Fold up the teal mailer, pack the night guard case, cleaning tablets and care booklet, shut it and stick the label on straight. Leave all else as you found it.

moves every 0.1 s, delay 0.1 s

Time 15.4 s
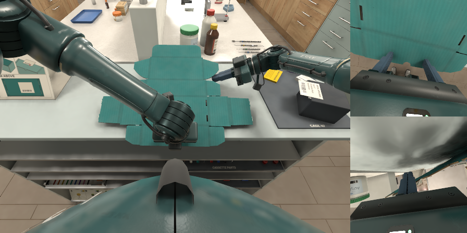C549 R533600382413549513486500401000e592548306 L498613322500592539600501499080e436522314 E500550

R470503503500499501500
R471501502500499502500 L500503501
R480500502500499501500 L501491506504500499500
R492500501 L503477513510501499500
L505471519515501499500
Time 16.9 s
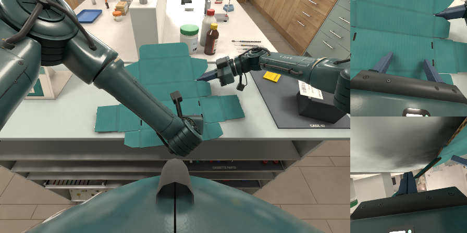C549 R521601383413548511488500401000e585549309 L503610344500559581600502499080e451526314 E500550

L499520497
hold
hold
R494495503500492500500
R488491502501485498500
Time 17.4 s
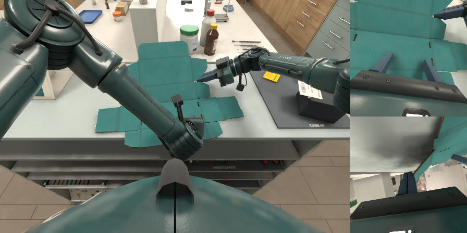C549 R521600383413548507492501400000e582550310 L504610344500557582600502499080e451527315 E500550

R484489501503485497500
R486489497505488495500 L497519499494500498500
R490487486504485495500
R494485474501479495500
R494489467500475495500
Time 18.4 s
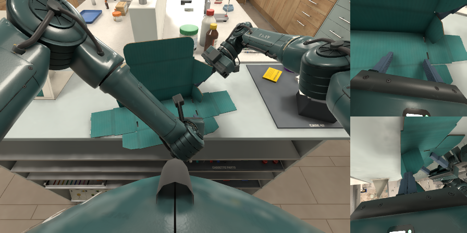C549 R516593366432563463551505414000e567544315 L503610343499557582600504499080e452527314 E500550

R487521473499501491500e526481495 Le493506502
R489525472500507490500
R497516483504514489500
R498519478502515488500
R498524474499513488500
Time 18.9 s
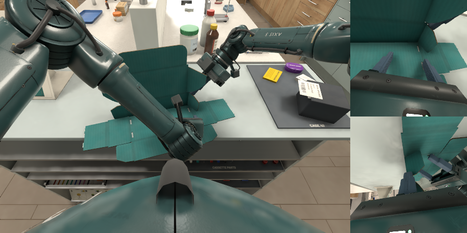C549 R513597360438575479537505407000e580532311 L504611343501558582600501498080e452527314 E500550

R498529471498510489500
R497535472496505491500e504500498
R497541472494501493500e500511502
R497547471
R500502503499499500500e499500500 L500502502499500500500
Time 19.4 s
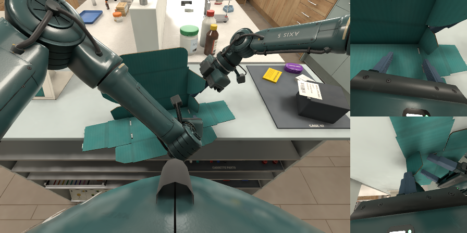C549 R514597358441580497518509402000e589524307 L503611344501558582600501498080e451527315 E500550

hold
L500502504499500500500
hold
hold
hold
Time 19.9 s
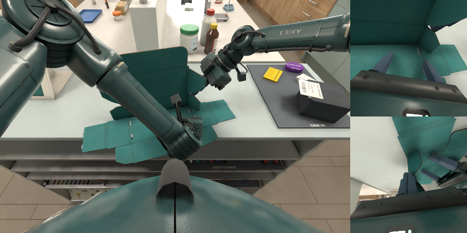C549 R514596359440580495519508402000e589524306 L503610343501557582600501498080e451526314 E500550

L500505501
R499505498498500499500 L500508501
R498505502493500497500
R498506506487500496500 L500508501
R498506508484500495500
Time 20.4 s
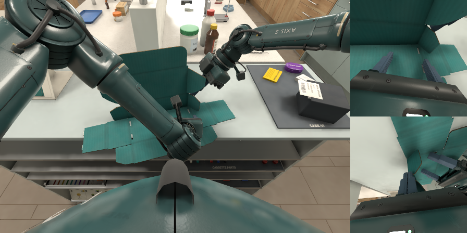C549 R514596360443581488519499402000e584525309 L503611343501556583600501498080e452527314 E500550

R500507509483500495500
R503508510483500495500
R507509511484500495500
R512508512487501495500
R518506512491502496500
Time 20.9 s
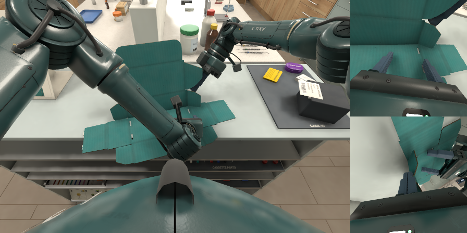C549 R516598366449579466517471406000e565537315 L503611343501556583600501498080e452527314 E500550

R524505511496504497500
R527504510501504498500
R532500504504504503500
R534497497506503507500 L500507501
R536495494510505509500e565478480 L500501501
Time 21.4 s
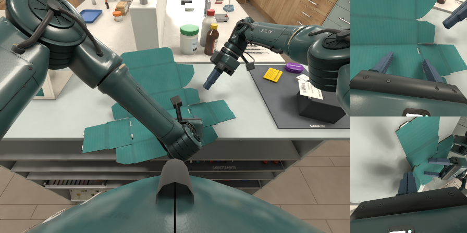C549 R531598368445578471512472405000e575537313 L503611343501556583600501498080e452527314 E500550

R535495493514507510500e568479471 L499494500498499500500
R535494491516509510500e566486466 L495492496498495500500
R532493490517509510500e557492464 L489495490497490500500
R521497493511506506500e535497474 L486498487497487499500
R508500498 L486499487498486499500
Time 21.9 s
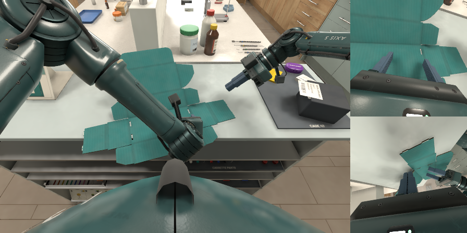C549 R547596364431572498501498400000e602530299 L500609341494559580600501507080e451525314 E500550

L485500488498487499500
L486500488497488499500
L491499492498492500500
hold
L500501500500499500500
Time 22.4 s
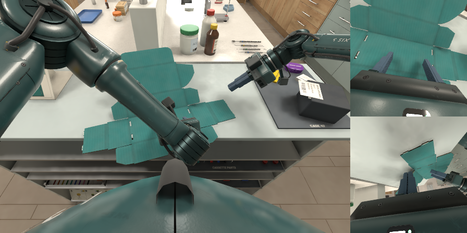C549 R548596363431572499500499400000e605530297 L494608335479562576596500526080e451527314 E500550

L500501500
hold
L498506501
L496511502500499500500
L497512501
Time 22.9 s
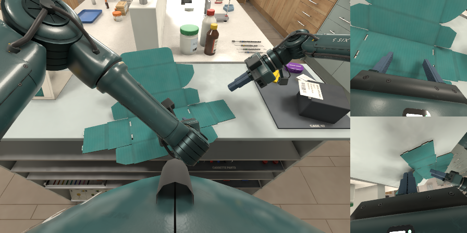C549 R548596363431572499500499400000e605530297 L494610335479562575596500527080e451527314 E500550

R500500500500500500532 L500509500
R499500501494505500500 L500508499
R497500504486510498500 L500508499
R496499505482512497500 L504508502498504500500
R496498505481512497500 L509508505498508499500
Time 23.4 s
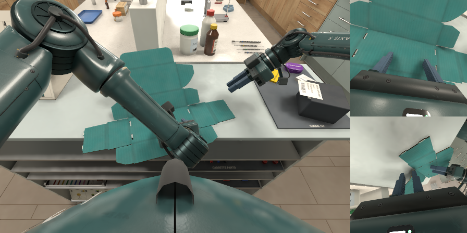C549 R547595365432573495489483402028e602529299 L494611336479561577597500526080e452529314 E500550

R497499505481512498500e487506510 L512508507498510499500
R496500505481513498500 L513508507498510499500
R496500505481513497500 L513508507498511499500
R496499505481512497500 L513508506497511500500
R496499505482512497500 L512508506497511500500
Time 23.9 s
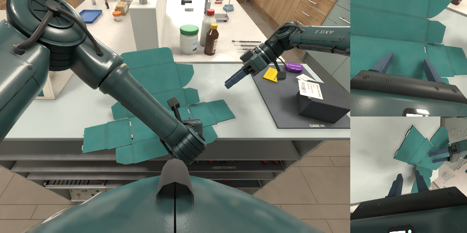C549 R545594367433573485466452419032e594531305 L501611340493561579600500508080e452527314 E500550

R496499506482512498500e485509508 L512508506498510499500
R496499505481513498500e485512509 L508513504498507499500
R496499505482512497500 L503518501
R497500504488508498500 L503519498
L503519497495501499500
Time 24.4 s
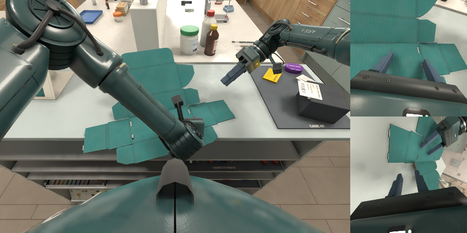C549 R543593369432570478449433445032e586536310 L504611343500558581600501499079e452527315 E500550

hold
L502519498
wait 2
R501502503
R502503505
hold
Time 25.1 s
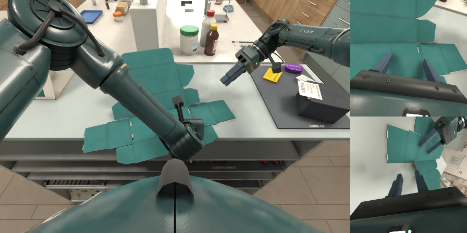C549 R543593369432570478449433446032e586536310 L504611343500558581600501499079e452527315 E500550

hold
hold
R481506503503496505497
R461510503507493511500
R451513502509492514497
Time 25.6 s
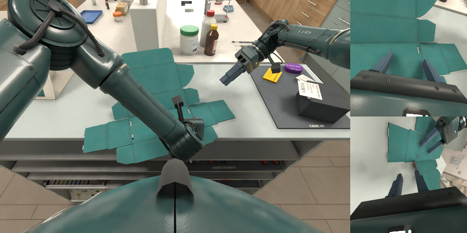C549 R540594370430568478452433444031e584538311 L504611343500558581600501499079e452527315 E500550

R456511502508493513500
R473507502505495508500
R491504503
hold
R501502502
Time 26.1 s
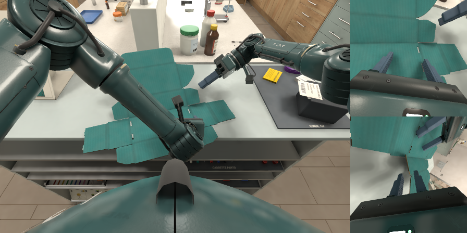C549 R523598370422559477470434431028e578545313 L504611343500558581600501499079e452527315 E500550

R500502502
R497502503499500501500
R493504503499500503500
R487508500
R484512498
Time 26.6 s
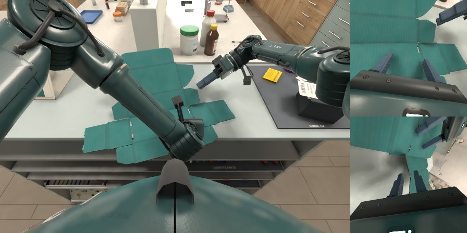C549 R520599370421556477472432432028e576547313 L504611343500558581600501499079e452527315 E500550

R483514497
R483515497
R483515497
R483514496501500501500
R488508497507497506500
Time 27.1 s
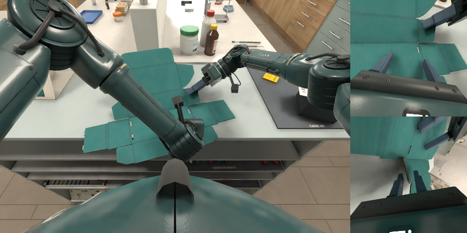C549 R511605367421556477472432432028e574549313 L504611343500558581600501499079e452527315 E500550

R494502497514493512494e509505497
R497499496518490515500
R497498495520488515500
R498497495520486515500
R499496494520485514500
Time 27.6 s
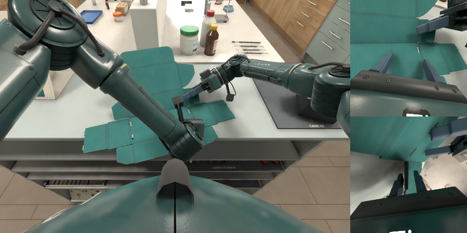C549 R508605364413543477501455411026e578554311 L504611343500558581600501499079e452527315 E500550

R500498493520486512500
R501499493519488510494
R502500494518490508500
R502501495515492506494
R501501497509495503500
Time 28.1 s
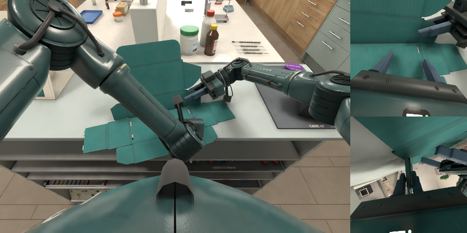C549 R508603360411537473525490404011e580557310 L504611343500558581600501499079e452527314 E500550

R500502499503498501497
R500502501
R500502501499500500497
hold
hold
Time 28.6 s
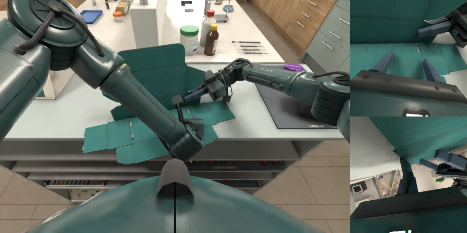C549 R508603360411537472527493404003e581557309 L504611343500558581600501499079e452527315 E500550

L503512498
L503504498
L502497500
R501502502500501500500 L501491500
R508502502501505500500 L498490498499499499500
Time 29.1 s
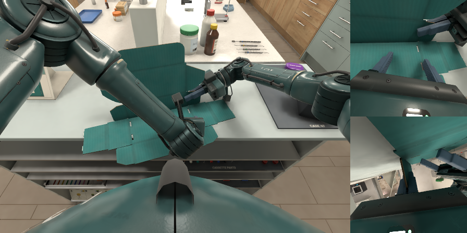C549 R508603359411537471528492404002e580557309 L504610342501562579600500498080e451525314 E500550

R515502503501508500500 L495494497500498500500
R519502502500509500500 L497498498
R519502502500509499500
R519502502500509499500e524494488
R520502503500509500500e522494488
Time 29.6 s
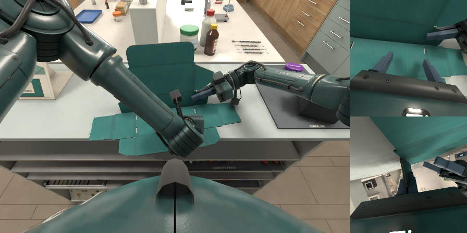C549 R515603360408537485513492401003e591556304 L503608341500562579600500500080e450523313 E500550

R520502503500509500500
R519502502501509499500 L500502500
R512502501501506499500 L500508500
L500514500
L500518500
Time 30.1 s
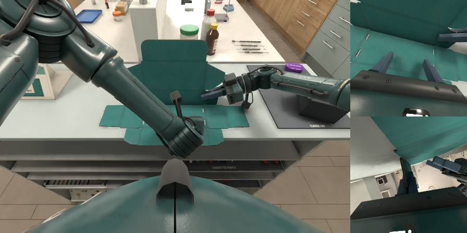C549 R523603361407537498499492400002e601554299 L503609341500562579600500500080e450524314 E500550

L500517500
L499516498498500500500
hold
hold
hold
R500501501501500500510
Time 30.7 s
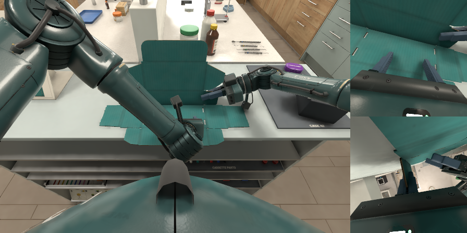C549 R523603361407537498499493400002e601554299 L503611342500559581600500500080e452527314 E500550

R500501501503501500500
hold
R500501500502500499500
R505502500503500494500
R510502499505500489500
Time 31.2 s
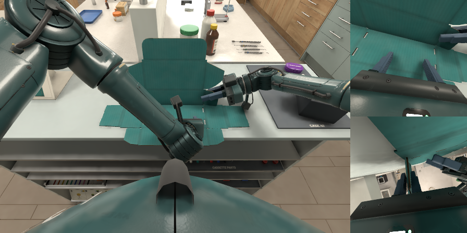C549 R523603361408539501498497400013e602554298 L503611342500559581600500500080e452527314 E500550

R514502499506500486500
R514503499505500487497
R510502500502500492497
R505502500500499496497
R502501501500499499497
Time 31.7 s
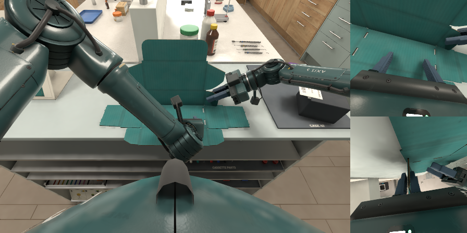C549 R529604360417555505498505400009e606546297 L503611342500559581600500500080e452527314 E500550

hold
R501501500499500500497
hold
hold
R500501503501499499500
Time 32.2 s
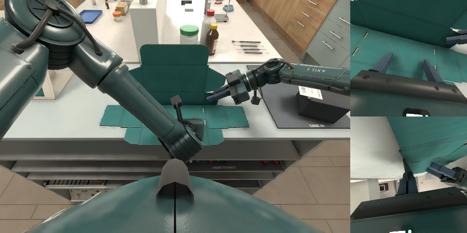C549 R529604360417556504498504400002e606545297 L503611342500559581600500500080e452527314 E500550

R500501503503492496500
R500501503505486493505
R500502504504483492500
R499501505502482494500
R499501506501481497505
